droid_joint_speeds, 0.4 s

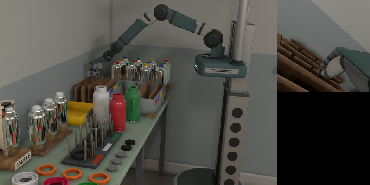R joints 9 60 76 0 6, 783 -93 146, 14 5 -99, 96 -24 13, 1, tips 15 35 124, 16 59 125, 7 44 74. Torso joints 718. Base. Camera 312 2149 689, 8 -96 -27, -100 -9 4

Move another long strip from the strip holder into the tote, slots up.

[0.02, 0.11, -0.05, -0.06, -0.01, 0.99, 0.000, 0.000, 0.000, 0.000, 0.000, 0.000, 0.000, 0.000, 0.000, 0.000, 0.000, 0.000, 0.000]
